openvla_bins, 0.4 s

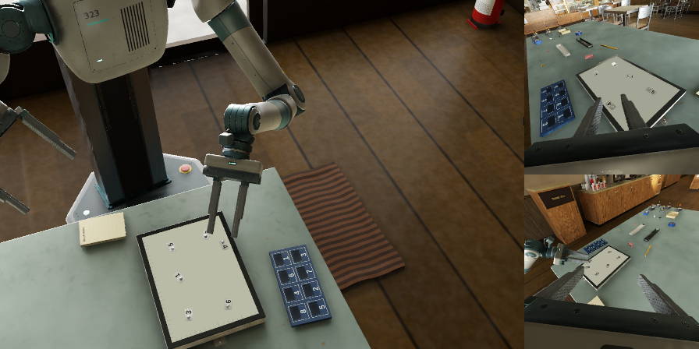R -416 11 1120, 76 62 22, -50 76 -41, 128. L -89 127 1308, -16 98 -13, -98 -15 13, 44. Camera 1116, 0 -67 -74

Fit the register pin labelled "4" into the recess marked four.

128 128 128 128 128 128 255 128 128 128 129 128 128 88
